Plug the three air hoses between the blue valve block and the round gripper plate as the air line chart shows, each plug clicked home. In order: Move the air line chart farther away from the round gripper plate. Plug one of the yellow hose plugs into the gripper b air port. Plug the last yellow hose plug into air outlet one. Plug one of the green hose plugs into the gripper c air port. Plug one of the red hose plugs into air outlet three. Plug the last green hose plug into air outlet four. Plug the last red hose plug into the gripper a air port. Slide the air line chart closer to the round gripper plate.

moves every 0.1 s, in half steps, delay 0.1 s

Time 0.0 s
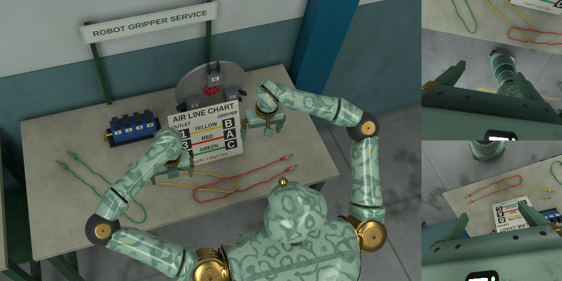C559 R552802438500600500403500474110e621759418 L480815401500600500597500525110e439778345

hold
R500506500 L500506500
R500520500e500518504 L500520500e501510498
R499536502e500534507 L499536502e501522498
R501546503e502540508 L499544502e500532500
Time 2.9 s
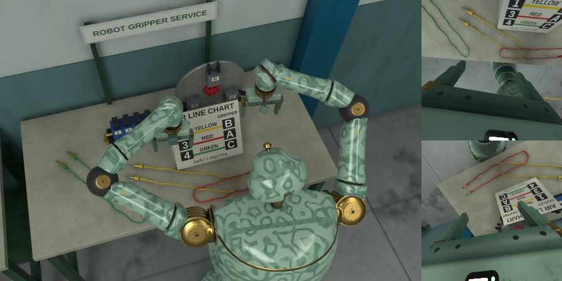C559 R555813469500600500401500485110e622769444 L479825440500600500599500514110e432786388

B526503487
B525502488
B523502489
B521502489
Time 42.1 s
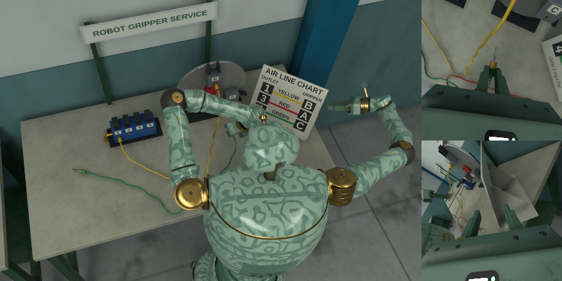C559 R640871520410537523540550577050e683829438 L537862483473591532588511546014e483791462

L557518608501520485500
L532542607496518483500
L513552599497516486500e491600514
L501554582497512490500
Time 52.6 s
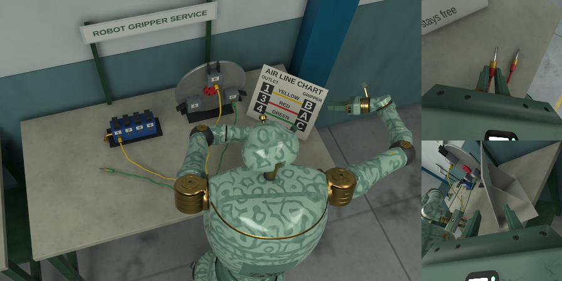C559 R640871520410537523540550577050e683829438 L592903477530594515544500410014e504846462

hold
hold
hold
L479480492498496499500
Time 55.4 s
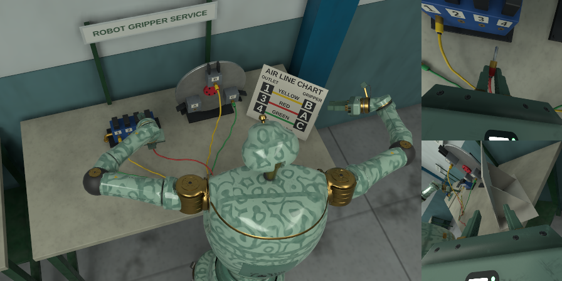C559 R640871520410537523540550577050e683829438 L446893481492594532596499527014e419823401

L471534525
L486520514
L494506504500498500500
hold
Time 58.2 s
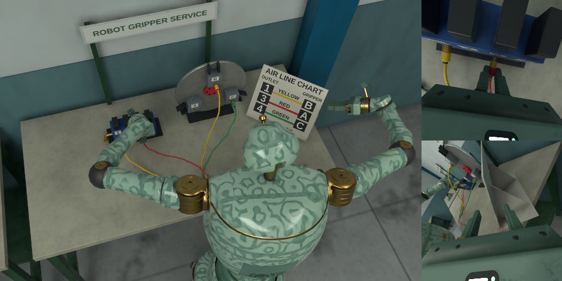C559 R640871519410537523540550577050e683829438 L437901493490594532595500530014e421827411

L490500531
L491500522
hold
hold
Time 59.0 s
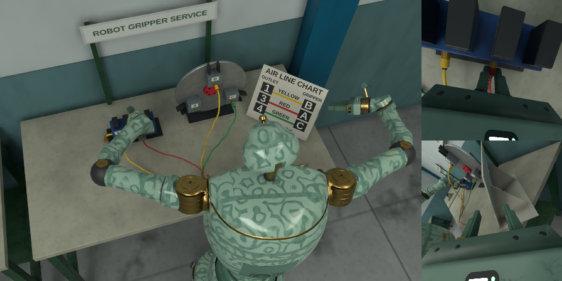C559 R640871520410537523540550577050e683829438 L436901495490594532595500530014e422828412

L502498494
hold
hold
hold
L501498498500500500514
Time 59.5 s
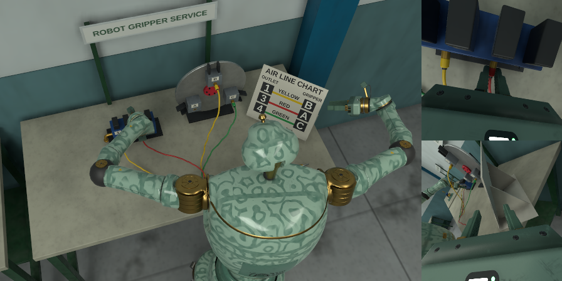C559 R640871520410537523540550577050e683829438 L436901495490594533595500530014e421828411

L500498500
hold
L500494500
L502474488
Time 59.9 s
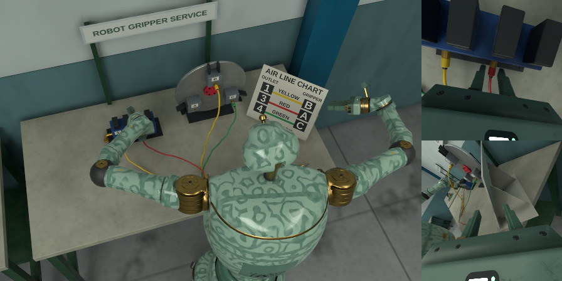C559 R640871520410537523540550577050e683829438 L436901495490594533595500530028e422828411

L505452476
L507448475
L506456479
L504474489
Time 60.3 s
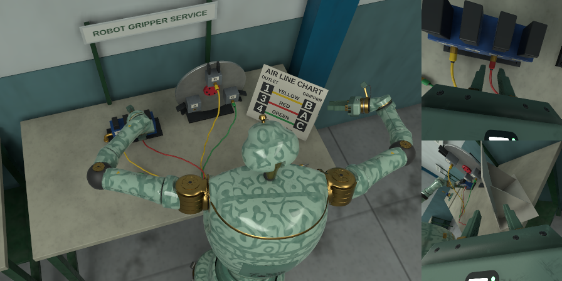C559 R640871519410537523540550577050e683829438 L437892491490594533595500530028e420824406

hold
hold
hold
L489488489500488500508
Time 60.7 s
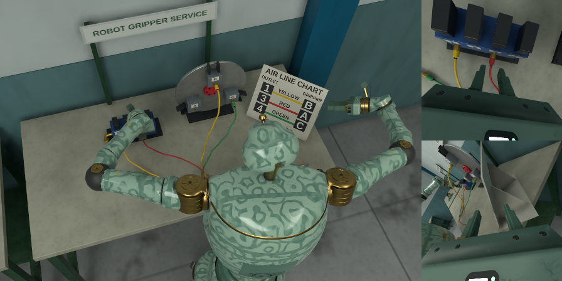C559 R640871520410537523540550577050e683829438 L438890490490594533595500530028e420824406

L478480479500474500500
L463490462500460500500
L450506451498450499500
L442516444498444499500
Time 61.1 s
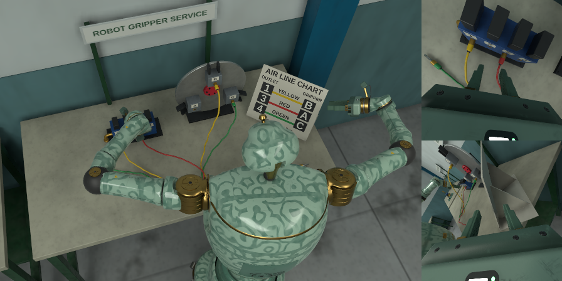C559 R640871520410537523540550577050e683829438 L430888483481594529583500555036e418822400

L443518442500444500500
L444518440500444500500
L444518440500444500500
L444518440500444500500
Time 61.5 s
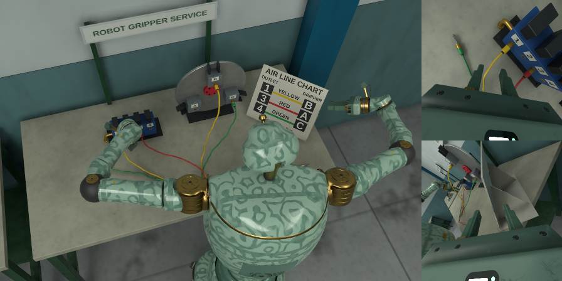C559 R640871520410537523540550577050e683829438 L418892470471594518553500585036e418820393

L445520442498444499500
L450534453498450499500
L456548468500460500500
L470548484500472500500
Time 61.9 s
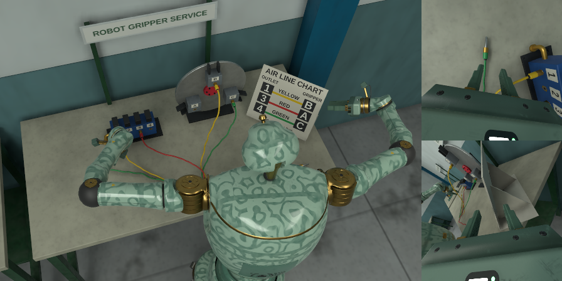C559 R640871520410537523540550577050e683829438 L407900460466594506518500598036e418820390

L481538493500484500500
L491520496
hold
L500500500500500500500
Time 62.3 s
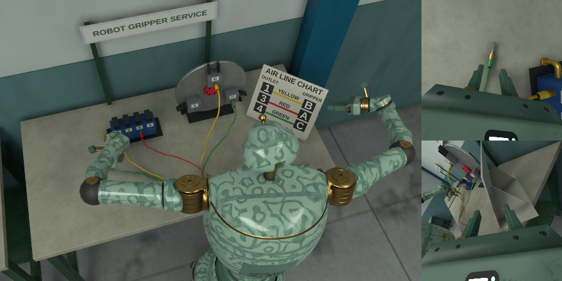C559 R640871520410537523540550577050e683829438 L404905459466594504511500599036e418822392

hold
hold
hold
L491512496
L482528495
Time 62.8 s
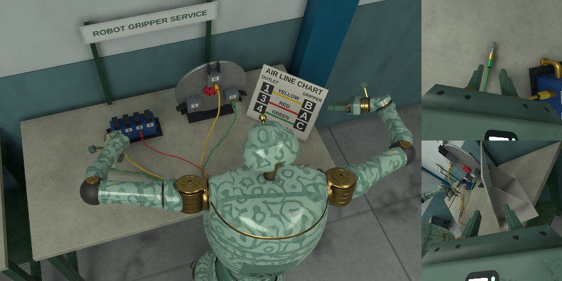C559 R640871520410537523540550577050e683829438 L403906459466594503511500599036e418822393

L482530495
L486524497
L492520499
L494518500
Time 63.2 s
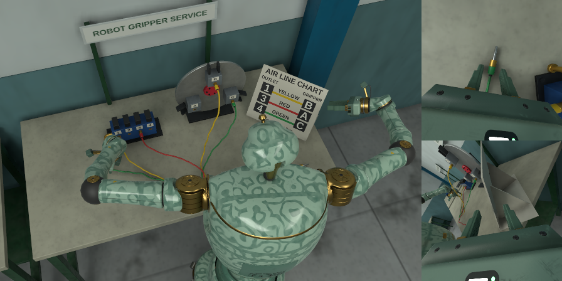C559 R640871520410537523540550577050e683829438 L400912458466594503511500599036e418824394

L496512500
L496506499
L496506499500500500464
hold
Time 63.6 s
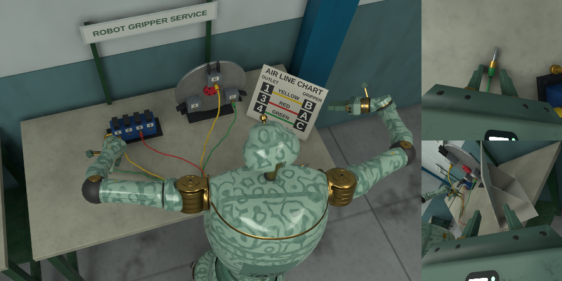C559 R640871520410537523540550577050e683829438 L400913458466594503511501599024e418824395

L497506503502500501500
hold
L499492502
L499470502
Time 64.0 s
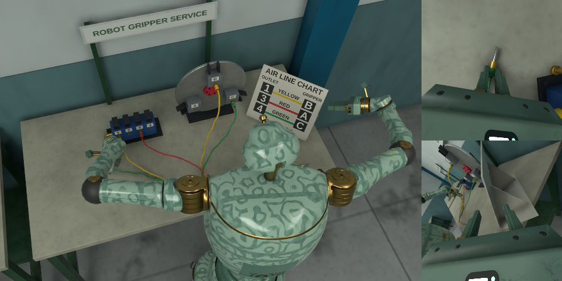C559 R640871520410537523540550577050e683829438 L400912458466594503511501599014e418824394

L498450499
L501448498
L501462498
L500484500
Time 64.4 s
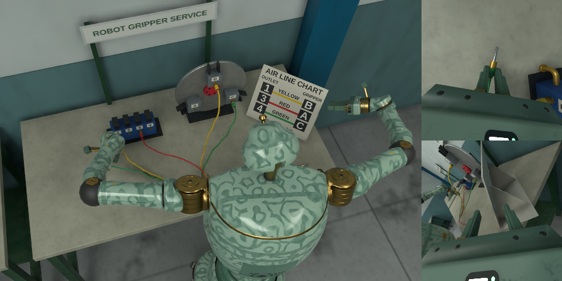C559 R640871520410537523540550577050e683829438 L400903458466594504511500599014e418821391

hold
hold
hold
L515480506500510500500
L533464515500522500500
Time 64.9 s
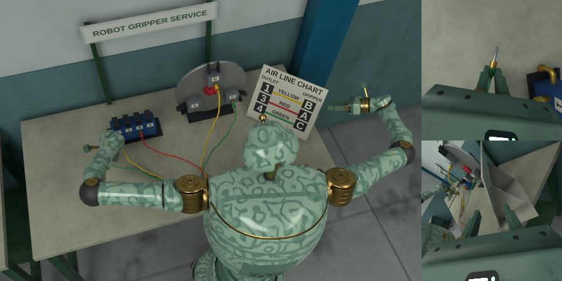C559 R640871520410537523540550577050e683829438 L400902458466594504512500599014e418820390

L560464527500536500500
L584472539500550500500
L596474545500556500500
L599476549501558498500
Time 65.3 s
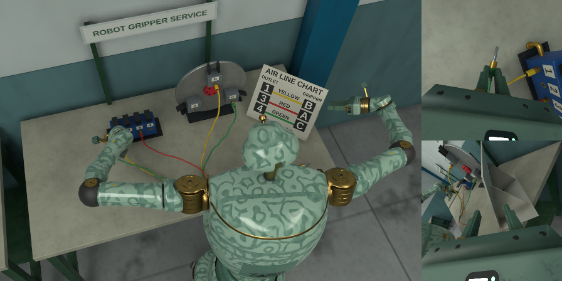C559 R640871520410537523540550577050e683829438 L414895465468594514541500591014e418820392

L601482549501558498500
L603488550500558500500
L604492546500558500500
L601494543500558500500
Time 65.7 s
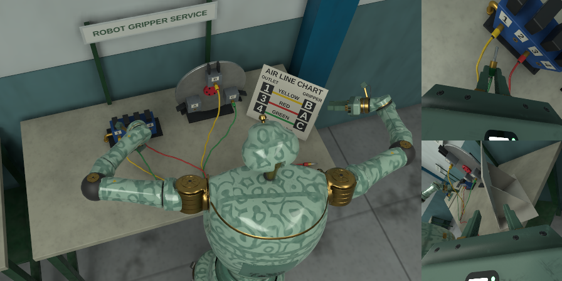C559 R640871520410537523540550577050e683829438 L437891476478594526576501565014e419824400

L585504541500550500500
L561518541501542498500e511512545
L533528536501528498500e510514534
L508526529502514501500e508514523
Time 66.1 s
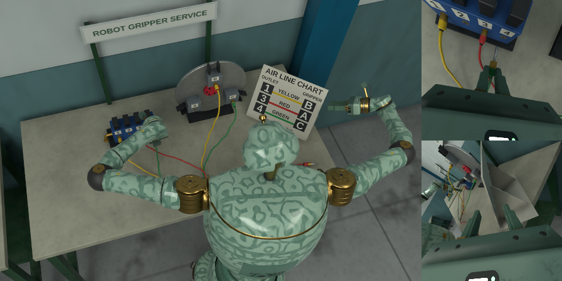C559 R640871520410537523540550577050e683829438 L453894485488594532594500534014e421828410

L499518515500506500500
hold
hold
hold
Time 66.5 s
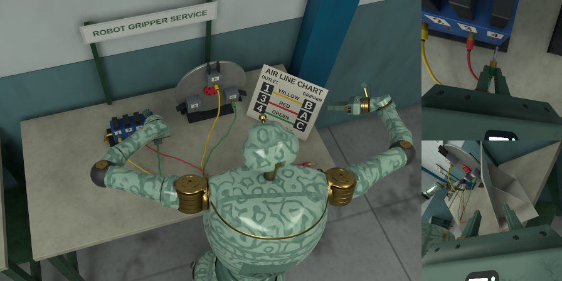C559 R640871520410537523540550577050e683829438 L453897488490594532595500530014e422829412

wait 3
L492510503
L484520507
L484520507
L488514508
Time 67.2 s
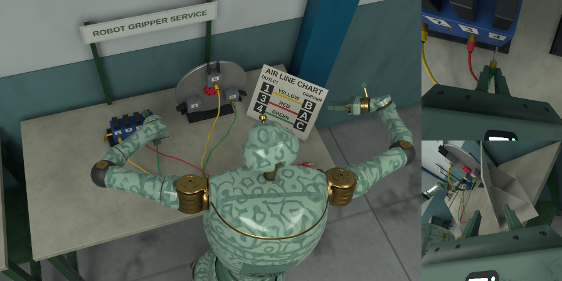C559 R640871520410537523540550577050e683829438 L451900489490594532595500530014e422830412

L492506510502500501500
L495500513
L494498515
L494498515
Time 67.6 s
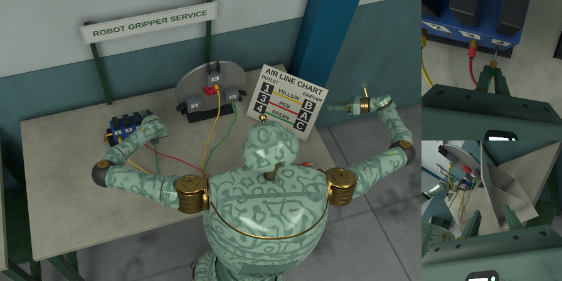C559 R640871520410537523540550577050e683829438 L449901492490594532596500530014e423831413

L496498509
hold
hold
L496498509
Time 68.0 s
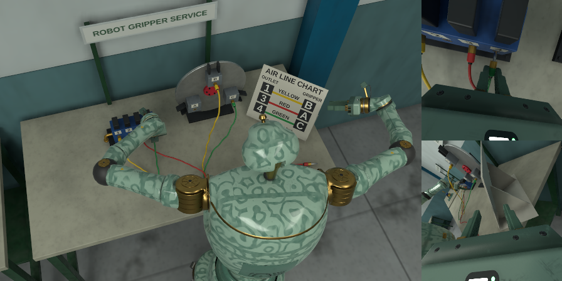C559 R640871520410537523540550577050e683829438 L449901494490594532596500529014e423831414

L493498519
L491498522
L493498525
L492498527
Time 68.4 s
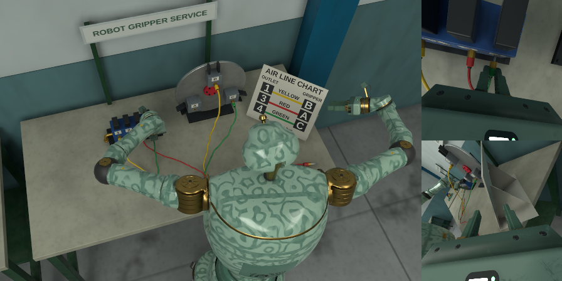C559 R640871519410537523540550577050e683829438 L448901496490594531596500529014e424832417

L489498530
L491498522
hold
hold
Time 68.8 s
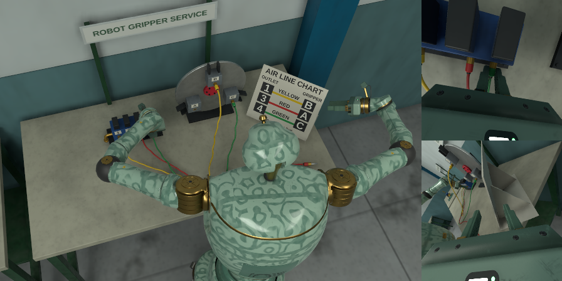C559 R640871519410537523540550577050e683829438 L447901499490595531596500530014e425832418

hold
hold
hold
L499498504
L501498496
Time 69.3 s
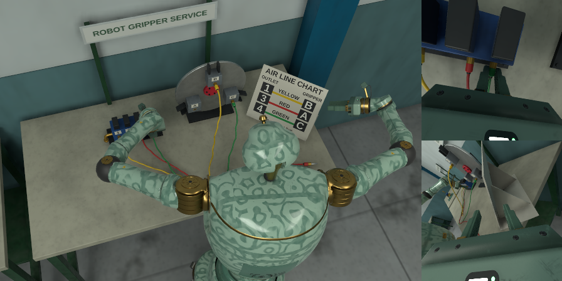C559 R640871519410537523540550577050e683829438 L447901499490595531595500530014e425832418

L502498494
hold
hold
L501498498500502500514
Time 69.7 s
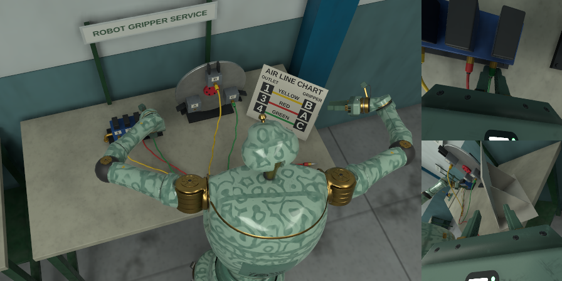C559 R640871520410537523540550577050e683829438 L447901499489594532595500530014e424832417

L500496500
L499496502
L500496500
L504476489
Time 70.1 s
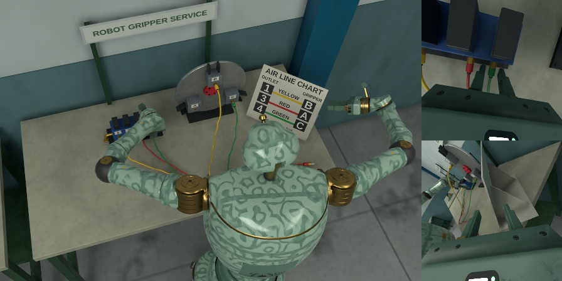C559 R640871520410537523540550577050e683829438 L447901499490594532596500529028e424832417

L507454477
L506446474
L506454479
L502474488
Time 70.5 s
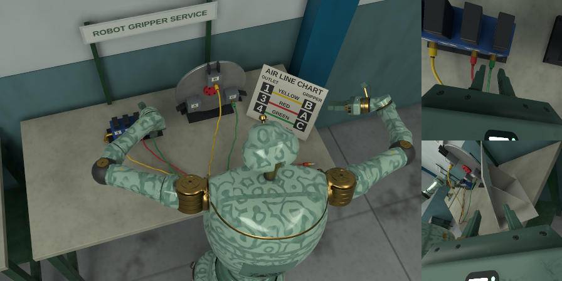C559 R640871520410537523540550577050e683829438 L449891494490594533596500529028e422828413

hold
L501498498
hold
L503496499500500500508
L516480498500504500500
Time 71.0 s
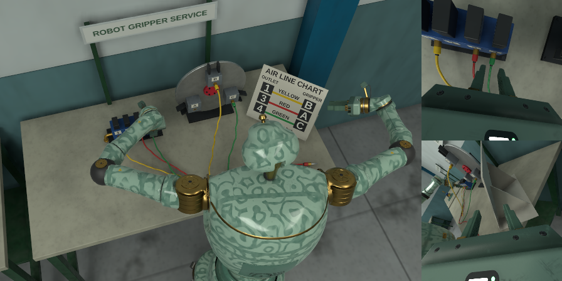C559 R640871520410537523540550577050e683829438 L449889494490594532596500529028e422827413

L534460494500510500500
L562448489502520501500
L589444487503530499500
L602444486503534499500
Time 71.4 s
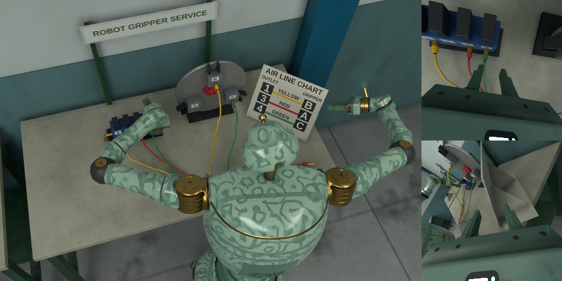C559 R640871520410537523540550577050e683829438 L459881492493594534598500518036e422825415

L607446483502534501500e513488539
L612448483502534501500e519484550
L614450482503536499500
L616454482503536499500
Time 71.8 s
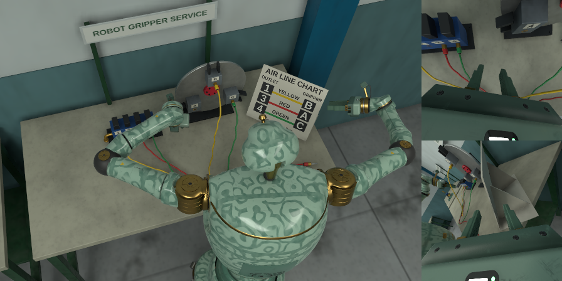C559 R640871520410537523540550577050e683829438 L483869489503593537600500493036e426823425

L617460481503534499500
L619466481503534499500
L619472481503534499500
L622482478503536499500
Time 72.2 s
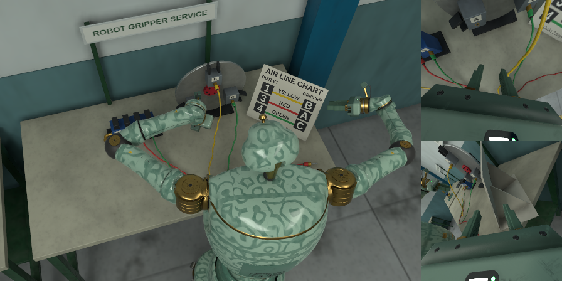C559 R640871520410537523540550577050e683829438 L508861485512592537594500467036e437820441

L624492479503536497500
L624504479501536496500
L621514480501536496500
L619524479503536497500
